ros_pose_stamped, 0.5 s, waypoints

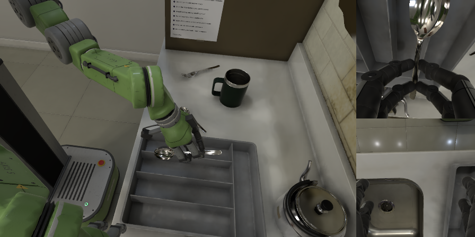R 529 -459 171, 0 0 -100, 0 100 0, 126, tips 18 -74 147, 18 74 147, -18 74 147, -18 -74 147. L 677 -160 113, 47 1 -88, -11 99 -4, 1, tips 18 8 147, 18 -9 147, -18 -7 146, -18 7 146. Camera 650 -479 646, -5 62 -78, 99 12 4
right_pose: {position: {x: 0.5290, y: -0.4587, z: 0.1708}, orientation: {x: 0.000, y: -1.000, z: -0.001, w: 0.001}}
right_gripper: {position: 0.1261}
right_thumb: {thumb_x: 0.0184, thumb_y: -0.0738, thumb_z: 0.1467}
right_index: {index_x: 0.0184, index_y: 0.0737, index_z: 0.1467}
right_middle: {middle_x: -0.0184, middle_y: 0.0737, middle_z: 0.1467}
right_ring: {ring_x: -0.0184, ring_y: -0.0737, ring_z: 0.1467}
left_pose: {position: {x: 0.6773, y: -0.1598, z: 0.1127}, orientation: {x: -0.057, y: 0.969, z: -0.008, w: 0.241}}
left_gripper: {position: 0.0013}
left_thumb: {thumb_x: 0.0180, thumb_y: 0.0082, thumb_z: 0.1468}
left_index: {index_x: 0.0184, index_y: -0.0091, index_z: 0.1466}
left_middle: {middle_x: -0.0184, middle_y: -0.0069, middle_z: 0.1457}
left_ring: {ring_x: -0.0184, ring_y: 0.0066, ring_z: 0.1458}

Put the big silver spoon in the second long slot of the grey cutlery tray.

right_pose: {position: {x: 0.5284, y: -0.4581, z: 0.1713}, orientation: {x: 0.000, y: -1.000, z: 0.000, w: 0.000}}
left_pose: {position: {x: 0.6826, y: -0.1714, z: 0.0607}, orientation: {x: -0.002, y: 0.966, z: 0.003, w: 0.257}}
left_gripper: {position: 0.0000}
left_thumb: {thumb_x: 0.0180, thumb_y: 0.0050, thumb_z: 0.1455}
left_index: {index_x: 0.0184, index_y: -0.0043, index_z: 0.1449}
left_middle: {middle_x: -0.0184, middle_y: -0.0052, middle_z: 0.1451}
left_ring: {ring_x: -0.0184, ring_y: 0.0039, ring_z: 0.1447}
